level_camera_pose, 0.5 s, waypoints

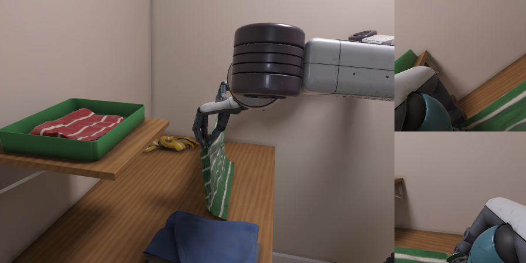R 133 391 1443, -32 77 -56, -95 -23 23, 0, tips 21 46 154, 30 61 154, 6 60 154. L 44 395 1038, -22 98 0, 95 22 -23, 0, tips 21 -47 154, 31 -63 155, 6 -62 155. Base. Camera 669, 1 33 94, 100 -4 0
R533598611468577444405477523000t500500500i500500500m500500500 L511599509478598500595522477000t500500500i500500500m500500500 B500500500

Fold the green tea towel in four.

R524604613466576445406474522000t503517494i500489496m500496498 L502605512474597501594525477000t502483494i499512495m501506497
